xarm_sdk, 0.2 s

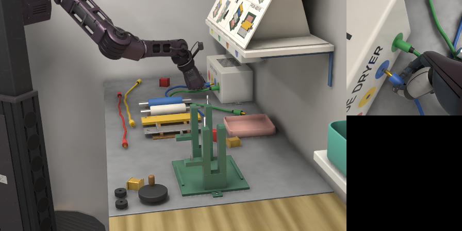R 400 -538 863, 81 10 -58, -44 -56 -71, 6, tips 17 25 104, 16 50 105, 6 38 52, -9 36 47, -18 35 43. Base. Camera -1305 -1494 1447, 79 51 -34, 53 -85 -5
arm.set_servo_cartesian([399.6, -538.2, 863.1, -129.4, -24.1, -64.7])
arm.set_gripper_position(67)
arm.move_thumb(16.8, 24.9, 104.4)
arm.move_index(16.0, 49.8, 105.4)
arm.move_middle(5.8, 37.8, 52.5)
arm.move_ring(-8.5, 35.6, 47.2)
arm.move_little(-18.2, 34.7, 42.7)
base.move(0.0, 0.0, 0.0)

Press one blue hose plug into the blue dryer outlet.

arm.set_servo_cartesian([403.3, -542.9, 862.6, -129.2, -24.2, -64.3])
arm.set_gripper_position(0)
arm.move_thumb(14.3, 40.5, 99.4)
arm.move_index(16.5, 34.2, 99.2)
arm.move_middle(5.8, 37.9, 52.5)
arm.move_ring(-8.9, 35.0, 47.0)
arm.move_little(-17.9, 34.7, 42.6)
base.move(0.1, -0.1, 0.0)
